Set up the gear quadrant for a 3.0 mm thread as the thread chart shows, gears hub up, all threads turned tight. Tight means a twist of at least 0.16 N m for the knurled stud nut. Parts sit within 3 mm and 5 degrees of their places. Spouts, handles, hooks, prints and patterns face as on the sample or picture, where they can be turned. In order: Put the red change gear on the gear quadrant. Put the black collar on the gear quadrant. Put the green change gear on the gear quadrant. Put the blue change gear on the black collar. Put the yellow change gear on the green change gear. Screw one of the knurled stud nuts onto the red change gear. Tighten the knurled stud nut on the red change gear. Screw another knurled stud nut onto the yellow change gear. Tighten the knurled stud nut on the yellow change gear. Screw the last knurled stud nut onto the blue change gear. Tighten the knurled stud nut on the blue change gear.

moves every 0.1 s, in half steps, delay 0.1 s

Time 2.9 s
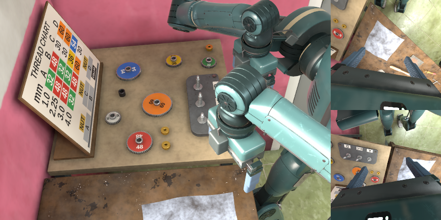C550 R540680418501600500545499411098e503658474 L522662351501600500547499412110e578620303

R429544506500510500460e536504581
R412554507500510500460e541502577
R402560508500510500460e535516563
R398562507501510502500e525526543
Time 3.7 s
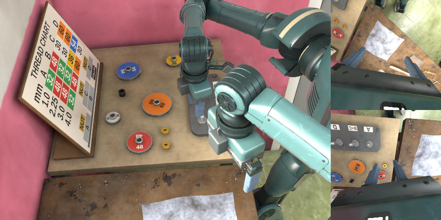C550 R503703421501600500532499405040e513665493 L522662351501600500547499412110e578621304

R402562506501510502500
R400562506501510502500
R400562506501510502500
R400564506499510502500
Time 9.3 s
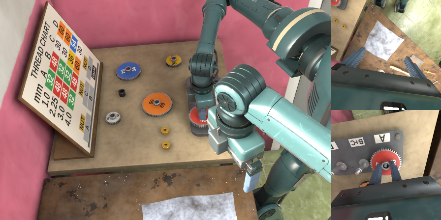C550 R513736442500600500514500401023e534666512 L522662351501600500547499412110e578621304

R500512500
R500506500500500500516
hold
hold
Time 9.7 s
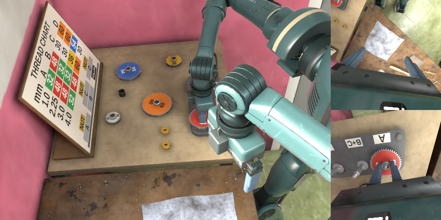C550 R513737442500600500514500401033e534666512 L522662351501600500547499412110e578621304

hold
hold
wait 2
R500488500500502500500
R496472501500504500500
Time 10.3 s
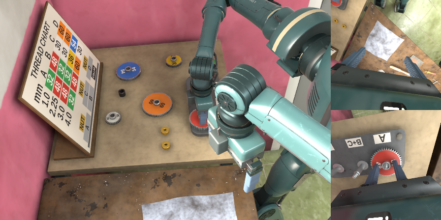C550 R513737442500600500514500401039e534666512 L522662351501600500547499412110e578621304

R476452511500506500500
R455442524500506500500
R426460538500508500500
R408488548500508500500
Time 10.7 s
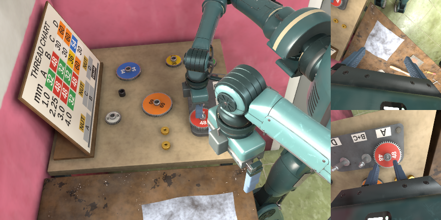C550 R508729444500600500511500401039e536664514 L522662351501600500547499412110e578621304

R397506553500508500500
R397510553500506500500
R395510554500506500500
R395510554502508499500
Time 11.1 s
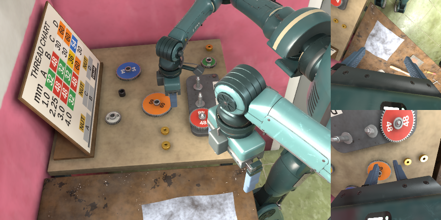C550 R485728456500600499505499400039e533665512 L522662351501600500547499412110e578621304

R395512554502508499500e464514475
R395512554501508502500e460512470
R394510552501508502500e456514463
R396512551501508502500
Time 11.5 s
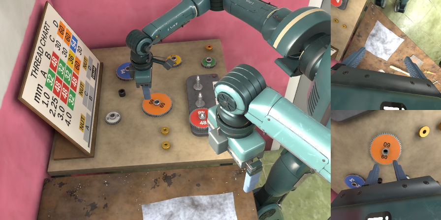C550 R463730468500600499499499400039e525668506 L522662351501600500547499412110e578620303

R405518547501506502500
R416526541502506501500
R443532527502506501500
R472530512
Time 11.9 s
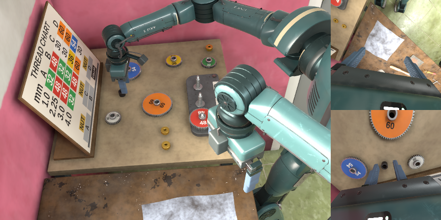C550 R445734477501600499494499400039e516672496 L522662351501600500547499412110e578620303

R489520505501502502500
hold
R500502500
hold
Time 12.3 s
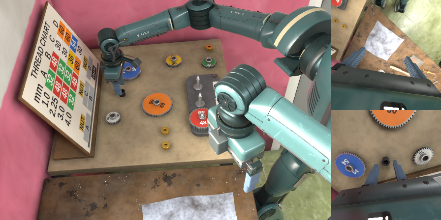C550 R443737478500600499492499400039e515673495 L522662351501600500547499412110e578620303

R500504500
R500514500
R500526500
R500528500
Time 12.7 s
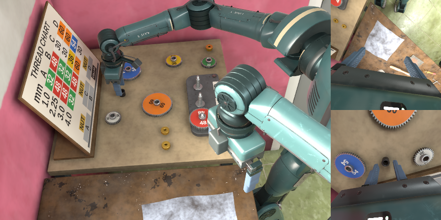C550 R443739478500600500492500400039e515674494 L522662351501600500547499412110e578620303

R500524500
hold
hold
R500500500
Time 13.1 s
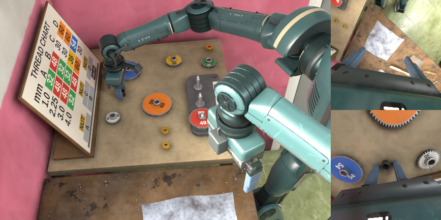C550 R443743478500600500492500400039e515675494 L522662351501600500547499412110e578620303

R500500500500500500474
hold
hold
hold
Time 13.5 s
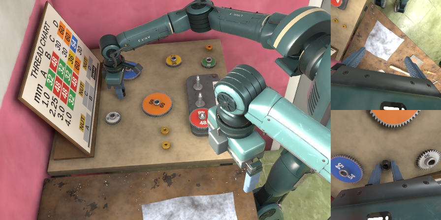C550 R443744478500600500492500400023e515675494 L522662351501600500547499412110e578620303

hold
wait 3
R506488500
R517476501
R542464502500498500500
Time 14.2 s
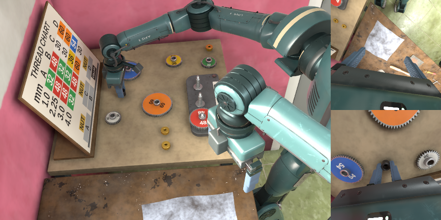C550 R444741478500600500492500400023e516674496 L522662351501600500547499412110e578620303

R569460501
R592462502500496500500
R605466503
R609470501499498498500
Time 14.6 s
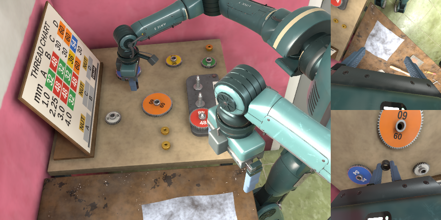C550 R461733478499600500495500400023e529667509 L522662351501600500547499412110e578620303

R611470503499498498500
R611472503499498498500
R611472503499498498500e584458538
R613472500499496498500e586464531
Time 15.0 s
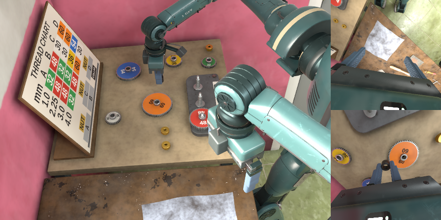C550 R481728479499600501496500400023e542659517 L522662351501600500547499412110e578620303

R611472501
R605478503499498498500
R592486502499498498500
R567496501
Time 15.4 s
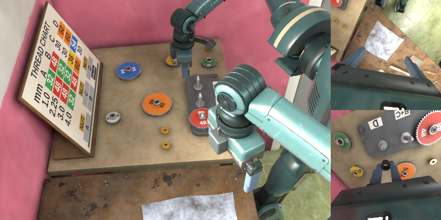C550 R506722479499600501498501400023e564650522 L522662351501600500547499412110e578620303

R542504500499498498500
R519506501
hold
hold
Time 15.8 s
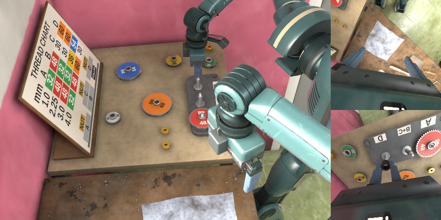C550 R511723479500600500499500400023e568648523 L522662351501600500547499412110e578620303

hold
R500516500
R499532498
R498550501
R498558501
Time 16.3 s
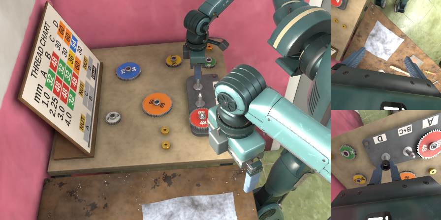C550 R511726479500600500499500400023e567648523 L522662351501600500547499412110e578620303

R500552500
R500540500
R500522500e494510500
R500510500500500500517
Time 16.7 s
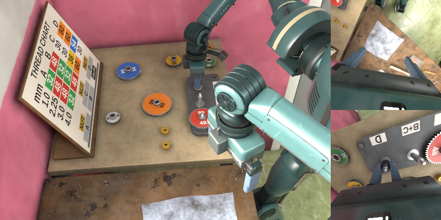C550 R511738479500600500499500400023e562650522 L522662351501600500547499412110e578620303

R500500500
hold
hold
hold
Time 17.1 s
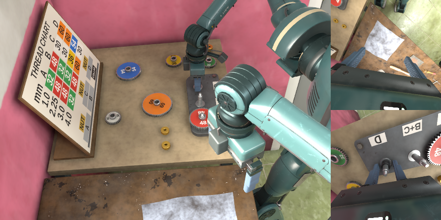C550 R511738479500600500499500400040e562650522 L522662351501600500547499412110e578621304

hold
R500486500
R500468500500502500500
R500440500500506500500
R501422504500506500500
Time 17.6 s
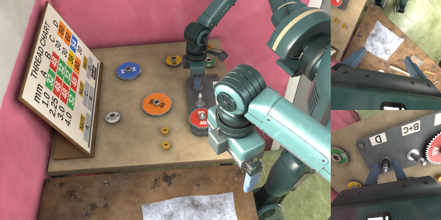C550 R511734479500600500498500400040e565649522 L522662351501600500547499412110e578621304

R509426522500506500500
R515446545498506501500e565484502
R526486574498508501500e575486499
R533522592500506500500e572488496
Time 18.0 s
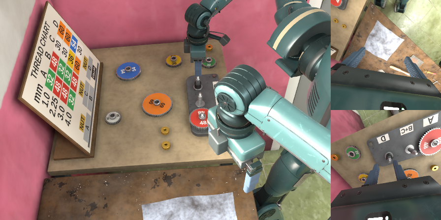C550 R513720485500600500493500400040e577646522 L522662351501600500547499412110e578620303

R536542600502506499500
R535544598500506500500
R532546587500506500500
R525546570502506499500
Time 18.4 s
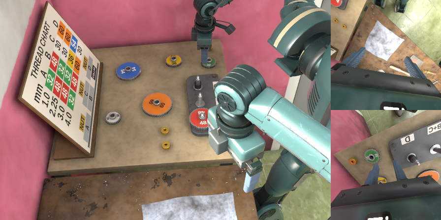C550 R520728506500600499489499401040e588644521 L522662351501600500547499412110e578620303

R515542544502506499500
R506536519e495512504
R501520502
hold
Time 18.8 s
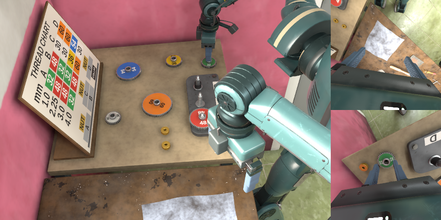C550 R523736513500600500486500401040e588645521 L522662351501600500547499412110e578621303

R500500500
hold
R500502500
R499510498
R499520496
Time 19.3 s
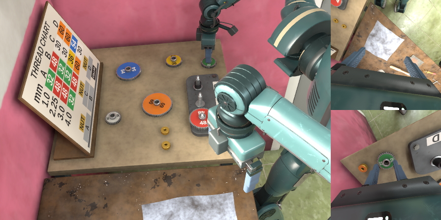C550 R523737513500600500486500401040e587646522 L522662351501600500547499412110e578621303

R498522499
R498518501
R500510500
hold
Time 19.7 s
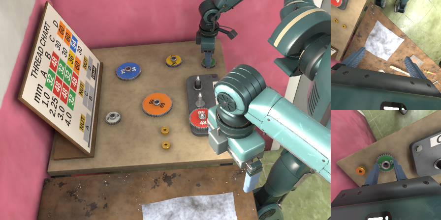C550 R523741513500600500486500401040e585647522 L522662351501600500547499412110e578621303

hold
R500500500500500500474
hold
hold
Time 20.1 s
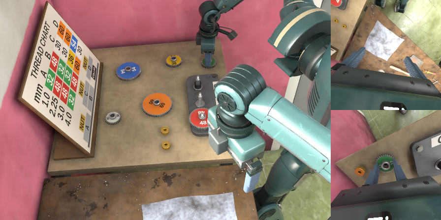C550 R523741513500600500486500401029e585647522 L522662351501600500547499412110e578621303

hold
hold
hold
R500488500
R499474496500498500500
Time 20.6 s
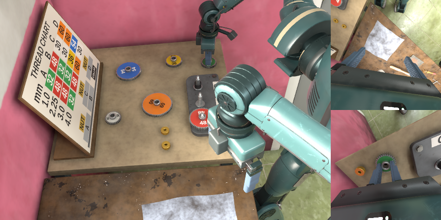C550 R523741513500600500486500401023e585646522 L522662351501600500547499412110e578621303

R498452486500496500500
R494434473500494500500e519488494
R490428451500494500500e513492496
R485436429500494500500
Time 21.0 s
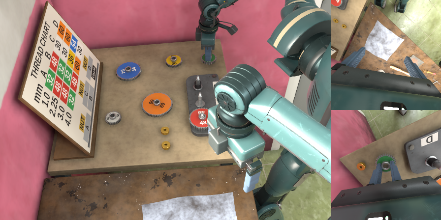C550 R522731509500600500489500401023e589644521 L522662351501600500547499412110e578620303

R483452413500494500500
R480466402498494501500
R478476398498494501500
R478482396500494500500
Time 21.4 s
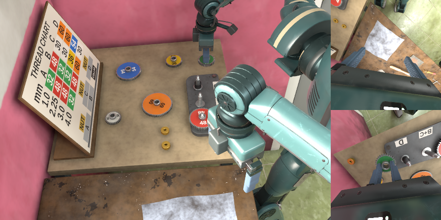C550 R518722491500600500493500400023e581644522 L522662351501600500547499412110e578620303

R478486396500494500500e416526506
R479488400e411534501
R481494408498494501500e414536498
R485504421500494500500
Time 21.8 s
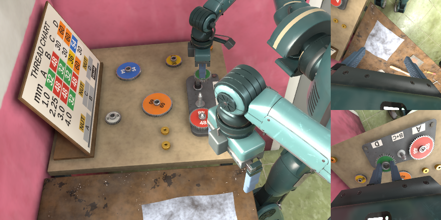C550 R514719469500600500497500400023e562650522 L522662351501600500547499412110e578620303

R491514446500496500500
R495518470500496500500
R499512488
hold
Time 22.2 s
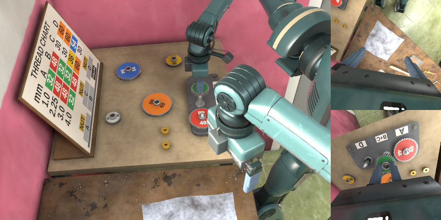C550 R512722460500600501500501400023e553654521 L522662351501600500547499412110e578620303

hold
R499508502
R499520502
R500534500
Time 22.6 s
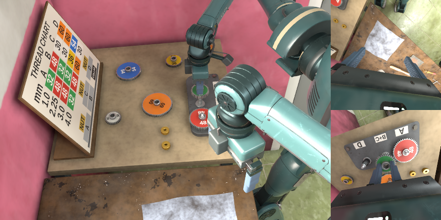C550 R512724460500600500500500400023e553654520 L522662351501600500547499412110e578620303

R502542499
R500546500
R500544500
R500536500
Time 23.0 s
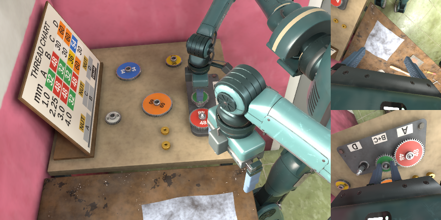C550 R512733460500600500500500400023e550655520 L522662351501600500547499412110e578620303

R500524500
R500512500
R500506500500500500517
hold
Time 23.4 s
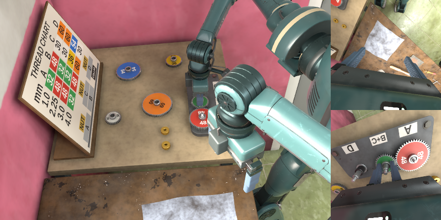C550 R512737460500600500500500400026e548655519 L522662351501600500547499412110e578620303

hold
R500500500
hold
hold
R500486500500502500500
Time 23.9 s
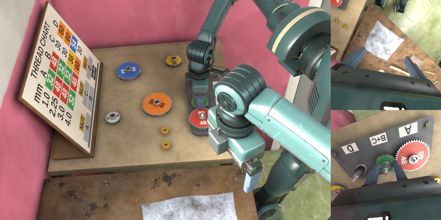C550 R512737460500600500500500400040e548655519 L522662351501600500547499412110e578620303

R498468501500504500500
R494442502500508500500
R488430510500510500500
R459448531500512500500
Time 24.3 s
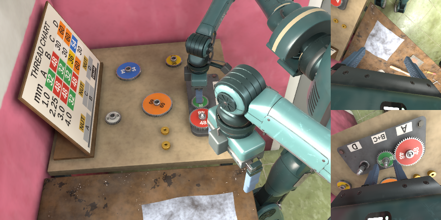C550 R511727460500600500496500400040e552653520 L522662351501600500547499412110e578620303

R428480552500512500500e503508503
R412504563499512498500
R408512564500512500500
R411514566500512500500
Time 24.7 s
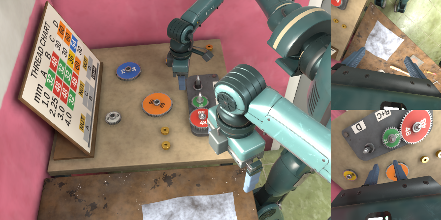C550 R494725472500600500487500401040e550655520 L522662351501600500547499412110e578620303

R409514566500512500500
R409514566500512500500
R407514567501510502500
R407514567502510501500
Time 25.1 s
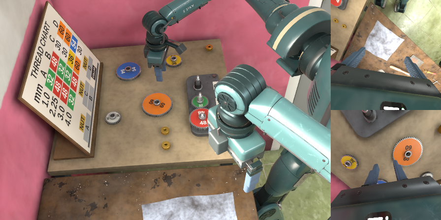C550 R475728486500600499478499402040e542659517 L522662351501600500547499412110e578620303

R408514564502512501500
R406514565502512501500
R406516565501512502500
R417520558501512502500
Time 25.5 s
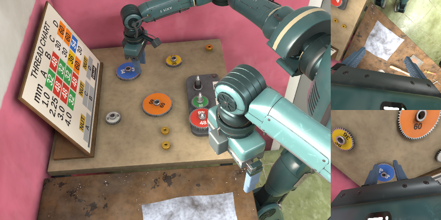C550 R456731500500600499470500405040e529667509 L522662351501600500547499412110e578620303

R431526547502512501500
R458532529502508499500
R481532512502506501500
R495520506
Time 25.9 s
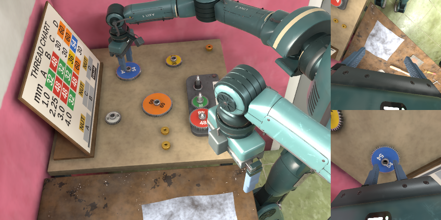C550 R446737507500600500464500407040e520672500 L522662351501600500547499412110e578620303

R499508502
R500500500500500500500
hold
hold
R500512500
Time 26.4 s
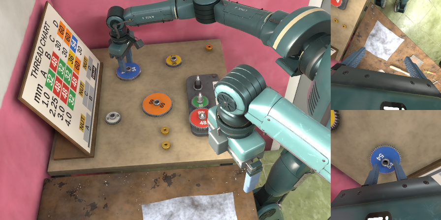C550 R446737507500600500463500407040e520673500 L522662351501600500547499412110e578620303

R501522502
R502524501
R500516500
R499510498
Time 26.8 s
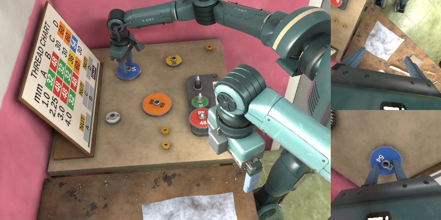C550 R446741507500600500463500407040e520674500 L522662351501600500547499412110e578620303

R500504500
hold
R501498502500500500473
R500500500
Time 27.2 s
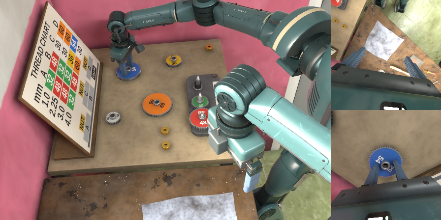C550 R446742507500600500463500407040e520674500 L522662351501600500547499412110e578620303

hold
hold
hold
hold
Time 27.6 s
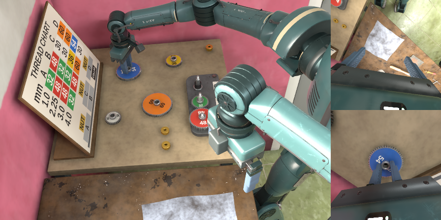C550 R446742507500600500463500407023e520674500 L522662351501600500547499412110e578620303

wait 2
R505488496500498500500
R513472494500494500500
R535456485500490500500
R561444474500488500500
R584448465500486500500
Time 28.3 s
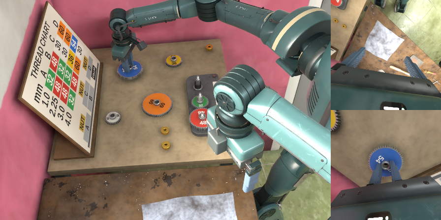C550 R451737505500600500469500405023e527669507 L522662351501600500547499412110e578620303

R597456461498486501500
R604466457498486501500
R605468454500486500500e578452538
R605470454499486498500e573462529
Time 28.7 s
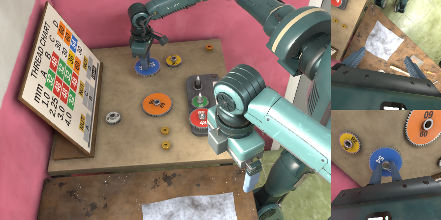C550 R472728496499600500478500402023e544657518 L522662351501600500547499412110e578620303

R604470455498486499500e576462524
R604472455498486501500e574462518
R604472455500484500500e570468513
R598476457500484500500
